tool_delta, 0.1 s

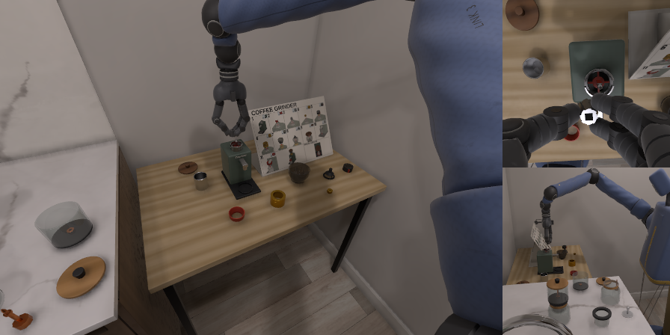R -72 372 720, -1 100 -1, 95 1 31, 10, tips 0 -18 176, 15 14 178, -15 15 178. Base. Head -17 37. Camera 636, 0 61 80, 100 0 0

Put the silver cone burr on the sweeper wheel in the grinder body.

R520517514499500501490t500508497i500492497m500495498 B500500500 E501500
